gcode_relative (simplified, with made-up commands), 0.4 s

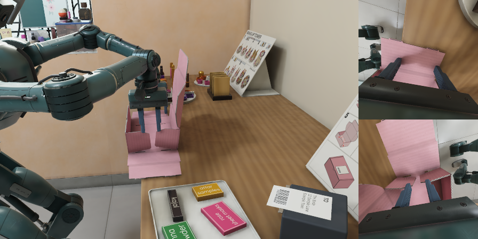R 496 -168 880, 3 0 -100, -99 12 -3, 37. L 550 157 815, -1 -9 -100, 100 -9 0, 85. Base. Camera 395 -1077 1259, 19 91 -36, 98 -22 -3

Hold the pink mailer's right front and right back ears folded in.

T1 G91 G1 X0.0 Y0.0 Z0.0 A0.0 B0.0 C0.0 S41.4
T2 G91 G1 X22.1 Y1.5 Z46.4 A-5.4 B-4.1 C-16.3 S45.0
